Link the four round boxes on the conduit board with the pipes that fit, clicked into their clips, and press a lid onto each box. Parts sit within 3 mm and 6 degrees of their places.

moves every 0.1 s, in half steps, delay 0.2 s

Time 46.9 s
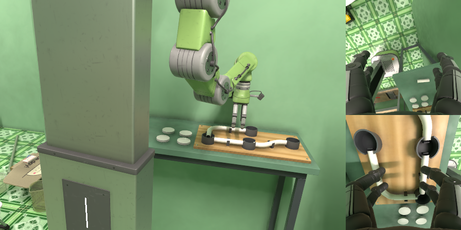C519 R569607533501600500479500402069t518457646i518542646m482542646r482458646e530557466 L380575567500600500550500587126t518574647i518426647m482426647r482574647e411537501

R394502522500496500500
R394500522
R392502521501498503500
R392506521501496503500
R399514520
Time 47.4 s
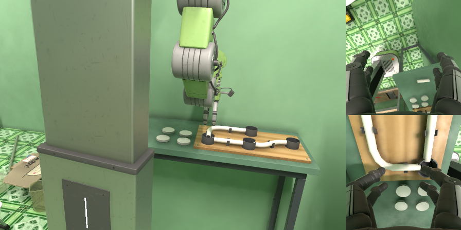C519 R540607539502600500482500402070t518457646i518543646m482542646r482458646e522559465 L380575567500600500550500587126t518574647i518426647m482426647r482574647e411537501

R423534516501498503500
R453546510
R479534503
hold
hold
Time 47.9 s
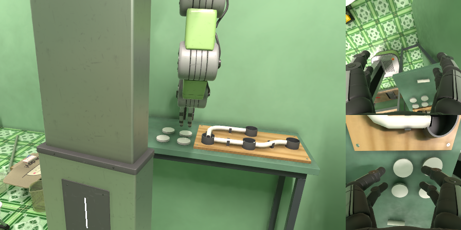C519 R519615544501600499484500401070t518457646i518543646m482542646r482458646e518561467 L380575567500600500550500587126t518574647i518426647m482426647r482574647e411537501

hold
R501500498
hold
R503512499t500505500i500495500m500495500r500505500
R508534497
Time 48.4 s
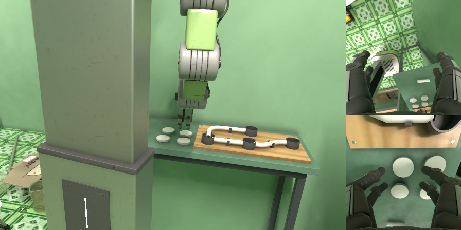C519 R519616544500600500483500401070t518457646i518543646m482542646r482458646e518561467 L380575567500600500550500587126t518574647i518426647m482426647r482574647e411537501

R511548496500498500500t500505500i500495500m500495500r500505500
R506546496t500505500i500495500m500495500r500505500
R504534497t500505500i500495500m500495500r500505500
R502522496t500505500i500495500m500495500r500505500
R502512496t500505500i500495500m500495500r500505500
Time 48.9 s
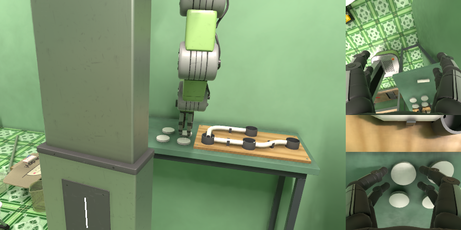C519 R520626544500600499484500401057t518464646i518537646m482537646r482464646e518564467 L380575567500600500550500587126t518574647i518426647m482426647r482574647e411537501

R501504498t500505500i500495500m500495500r500505500
Rt500505500i500495500m500495500r500505500
Rt500505500i500495500m500495500r500505500
Rt501500500i500499500m500495500r500505500
Rt500507499i500488498m500489498r500511498
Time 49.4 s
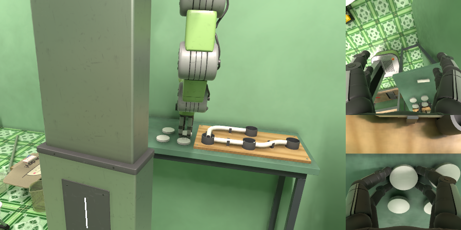C519 R520628544500600500484500401045t518471647i518531647m482531647r482470646e518564467 L380575567500600500550500587126t518574647i518426647m482426647r482574647e411537501

Rt500525491i500464486m500465486r500534486
Rt500539480i500447469m500448469r500551469
R501490498t500542476i500444462m500444463r500555462
R501470498m500446465r500554464
R504446497500506500500t497540477i500445464r500552466
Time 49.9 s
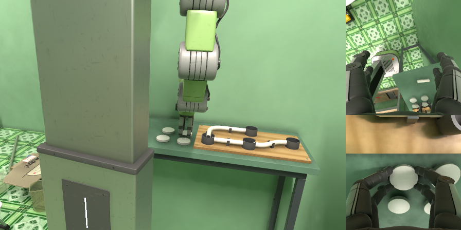C519 R520627544500600500484500401037t521475646i518528646m482526645r482475645e518564467 L380575567500600500550500587126t518574647i518426647m482426647r482574647e411537501

R508426497499514502500t497539478
R527422500500524500500r500551467
R553434501500532500500
R574456503500536500500
R589480505498536499500
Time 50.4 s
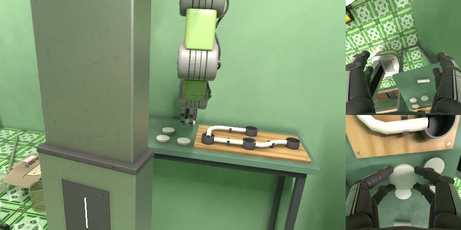C519 R526610544500600501468501405037t521475645i518528646m482526645r482476644e520560468 L380575567500600500550500587126t518574647i518426647m482426647r482574647e411537501

R595494506498536499500
R594498503500538500500
R594498503500538500500i501445463m501447465r501550468
R594498503500536500500
R594498503501536498500
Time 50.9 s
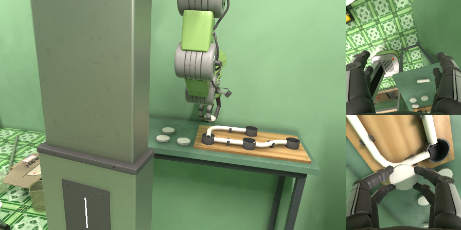C519 R553608546499600500435499424037t521475645i518527645m482526645r482476644e528558473 L380575567500600500550500587126t518574647i518426647m482426647r482574647e411537501

R593498505501536498500i501446465m501447466r501550469
R591498504501536498500i501446465m501447466r501550469
R594498503501536498500i501446465m501447466r501550469
R594500503501538498500t497539478i501446465m501447466r501551468
R594500503501538498500i501446465m502447466r502551468
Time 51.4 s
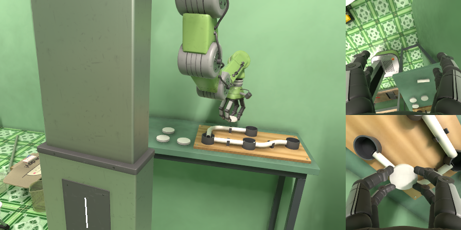C519 R576608547499600500415499447037t521475645i518527645m482526645r482476644e539555480 L380575567500600500550500587126t518574647i518426647m482426647r482574647e411537501

R583504503501532498500i502446465m502447466r502551468
R570512503501522498500i502446465m502447466r502551468
R547514500501510498500i502445465m502447466r502551468
R521506499501504498500i502445465m502447466r502551468
Ri502445464m502447465r502551467
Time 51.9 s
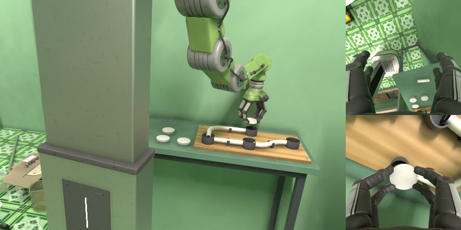C519 R596610549499600500405499469037t521475645i518528645m482526645r482475644e550549487 L380575567500600500550500587126t518574647i518426647m482426647r482574647e411537501

R496498498i502445464m502447465r502551467
Ri502445464m502447465r502551467
Ri502445465m502447466r502551468
Ri502445465m502447466r502551468
R502500501i502445464m502447465r502551467
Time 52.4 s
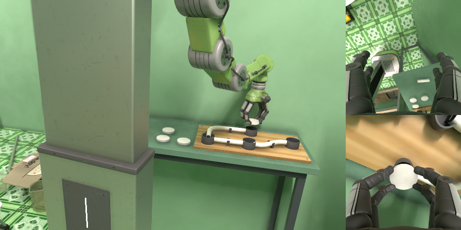C519 R597611549500600500405500469037t521475645i518528645m482526645r482475644e550549487 L380575567500600500550500587126t518574647i518426647m482426647r482574647e411537501

Rt497539477i502445464m502447465r503551467
Ri503445464m503447465r503551467
Ri503445464m503447465r503551467
Ri503445465m503447466r503551468
R499500497i503445465m503447466r503551468
R497510496i503445464m503447465r503551468
R497520496498500499500i503445464m503447465r503551468
